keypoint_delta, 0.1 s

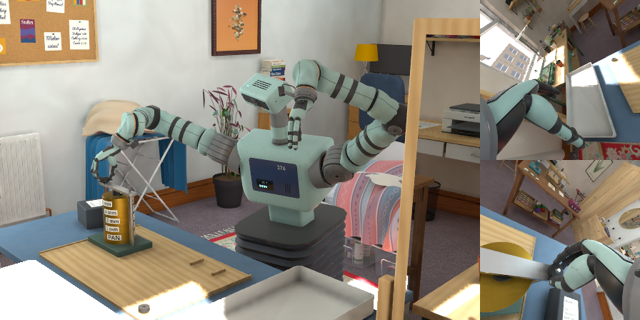R -443 515 1842, 0 100 0, -98 0 -22, 20, tips 8 23 104, 19 56 105, 3 56 105. L 153 324 1536, 0 100 0, 28 0 96, 81, tips 13 10 103, 18 -89 104, 3 -90 105. Base. Camera 1557, 0 24 97, 100 -1 0

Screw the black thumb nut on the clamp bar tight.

R500500500503499506497499495t500499500i500501500m500502500 L500500500 B500500500
